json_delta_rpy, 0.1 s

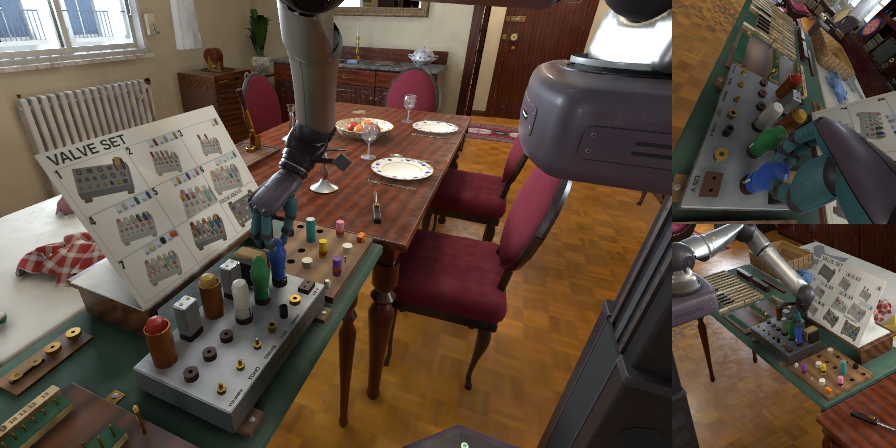R 533 7 165, 2 1 -100, 35 94 2, 17, tips 14 31 124, 24 62 125, 6 63 125, -10 43 56, -22 42 51. Base. Camera 183 541 558, 34 -81 -49, -92 -40 2

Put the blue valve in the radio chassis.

{"arm": {"position": {"x": 0.2, "y": -0.5, "z": -0.7}, "grip": 0.01, "thumb": {"thumb_x": 1.3, "thumb_y": 6.1, "thumb_z": -3.0}, "index": {"index_x": -0.4, "index_y": -3.5, "index_z": -1.5}, "middle": {"middle_x": -0.4, "middle_y": -3.0, "middle_z": -1.5}}}
